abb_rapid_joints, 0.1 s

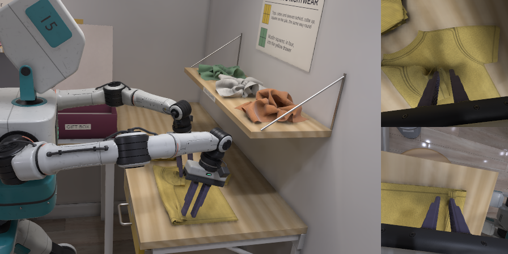R joints 106 23 -119 53 -58 97 -63, 541 -236 825, -27 0 -96, -96 5 27, 22. L joints 98 2 -94 54 -89 85 -64, 602 3 828, 17 -1 -99, 88 -44 15, 26. Torso joints 208. Base. Camera 186 -1178 1504, 31 88 -36, 95 -30 9
T_ROB_R: MoveAbsJ [106.4,23.0,-118.6,53.4,-57.8,96.5,-62.7], vmax, fine, tool0;
T_ROB_R: g_MoveTo 22.4;
T_ROB_L: MoveAbsJ [97.6,1.5,-93.9,53.6,-88.9,85.1,-64.4], vmax, fine, tool0;
T_ROB_L: g_MoveTo 25.6;
Set_torso [208.4];
Set_base [0.0,0.0,0.0];

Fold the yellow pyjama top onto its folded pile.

T_ROB_R: MoveAbsJ [108.5,24.5,-120.3,57.2,-58.2,91.5,-61.6], vmax, fine, tool0;
T_ROB_L: MoveAbsJ [98.0,1.4,-94.8,54.8,-91.4,82.2,-62.7], vmax, fine, tool0;
